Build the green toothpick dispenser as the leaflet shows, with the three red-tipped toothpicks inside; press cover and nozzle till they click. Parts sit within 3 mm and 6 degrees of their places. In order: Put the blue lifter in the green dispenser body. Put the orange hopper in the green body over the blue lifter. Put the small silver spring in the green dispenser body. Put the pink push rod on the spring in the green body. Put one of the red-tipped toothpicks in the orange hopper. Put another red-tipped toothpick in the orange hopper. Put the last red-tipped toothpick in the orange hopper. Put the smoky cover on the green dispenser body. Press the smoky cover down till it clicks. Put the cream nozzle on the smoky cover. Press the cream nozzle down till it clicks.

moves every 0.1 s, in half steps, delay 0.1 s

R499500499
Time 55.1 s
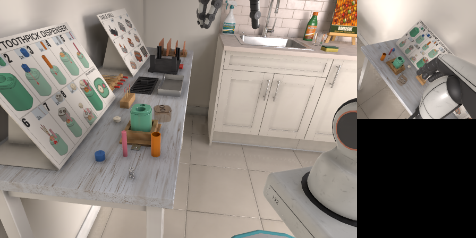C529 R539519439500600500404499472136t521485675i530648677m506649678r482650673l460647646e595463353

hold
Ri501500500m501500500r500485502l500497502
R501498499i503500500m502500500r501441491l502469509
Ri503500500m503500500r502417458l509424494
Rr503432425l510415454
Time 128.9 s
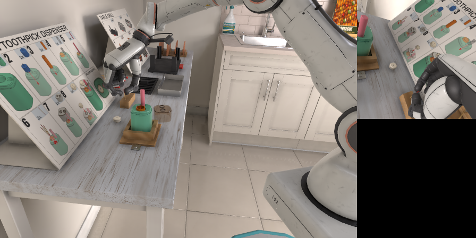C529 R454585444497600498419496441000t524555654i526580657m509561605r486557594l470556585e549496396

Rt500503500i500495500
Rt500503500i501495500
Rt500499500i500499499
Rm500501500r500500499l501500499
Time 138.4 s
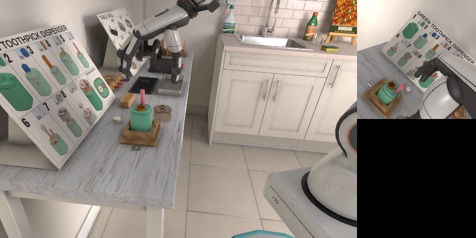C529 R483555415493600498401493485108t521503677i534632678m509632678r486557594l470556585e588464355

R527518535502496496500t500512500i500489500m500488500
R524520532502496496500t500510500i500489500m500489500
R521526529t500502500i500496500m500495500
R517532525502498496500t500502500i500496500m500496500
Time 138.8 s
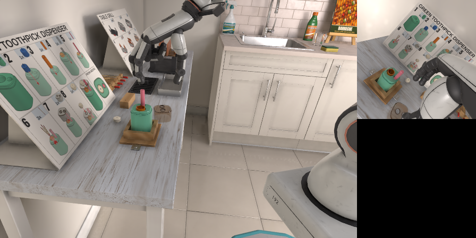C529 R488560423495600499402495482082t521515677i534619678m509618678r486557594l470556585e586465359

R513540518t500500499i500499500m500499500
R508540512501498499500t501509499i500495499m500495499r500500498l500500498
R505540506t501500500i500500499m500499500r499500500l500499500
R503536500t500509500i500495500m500496499r500500498l500500499
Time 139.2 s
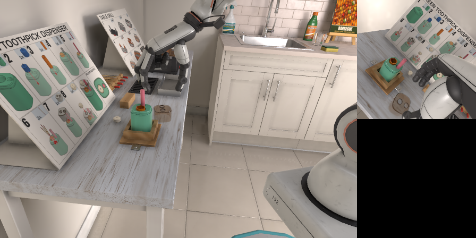C529 R490569426497600499402497481074t522520676i534616677m509614677r486557593l470556584e583466363

R503520497t499497500i500500501m500502500r500500501l500500501
R501506499
hold
hold
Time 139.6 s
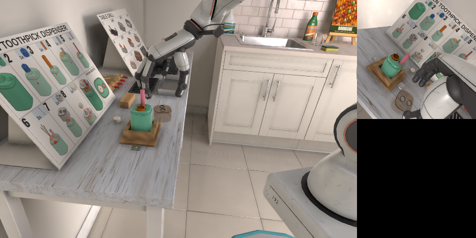C529 R490572426497600499402497481077t521517676i534616678m509616677r486557594l470556584e583466364

R500486497
R500480497
R501494499
R501514499
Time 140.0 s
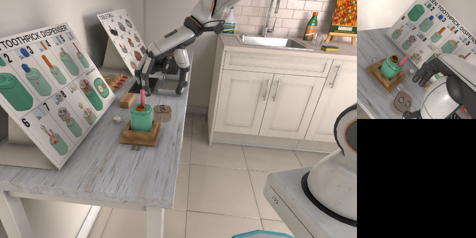C529 R490571426497600499402497481077t521517676i534616678m509616677r486557594l470556585e583466363

R501514499
hold
hold
R500512500
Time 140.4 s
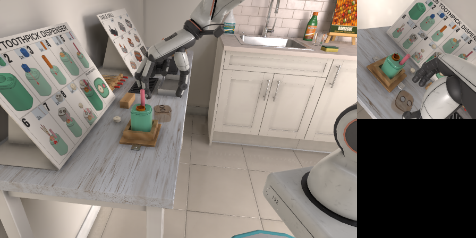C529 R490572426497600499402497481077t521517676i534616678m509616677r486557594l470556585e583466364

R500528500500502500500
R500538500
R501540499
R501540499
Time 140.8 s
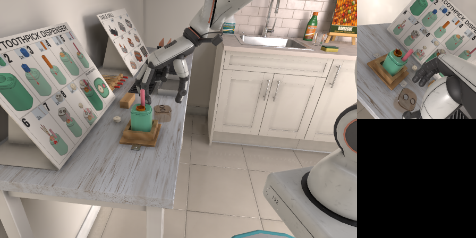C529 R490580426497600499402497482077t521517676i534616678m509616677r486557594l470556585e581467367

R501536499
R501530499
R500522497
hold
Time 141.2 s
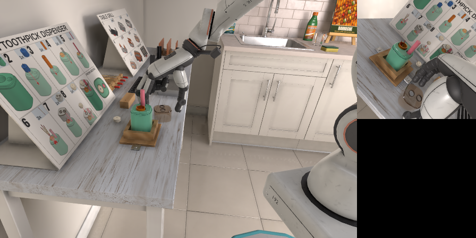C529 R490587426497600499402497482077t521517676i534616678m509616677r486557594l470556585e579468369

hold
R501498499
hold
Rt500504500i500497499m500498500
Rt500506500i500495499m500496500
Ri500495500m500496501
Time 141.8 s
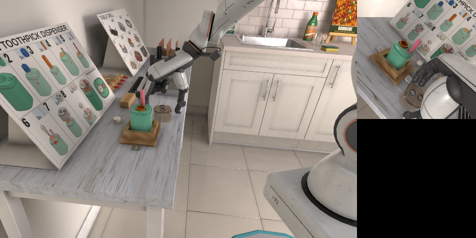C529 R490587426497600499402497482074t521519676i534614678m509615677r486557594l470556585e579468369

Rt500504500i500495500m500496500
Rt500503500i500495500m500495500
Rt500503500i500495500m500495500
Rt500503500i500496500m500495500
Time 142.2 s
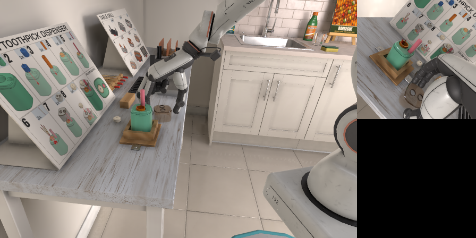C529 R490587426497600499402497482063t521524676i534607678m509609678r486557594l470556585e579468369

Rt500503500i500496500m500495500
Rt500503500i500496500m500495500
Rt500504500i500496500m500495500
Rt500500501i500501500m501500500
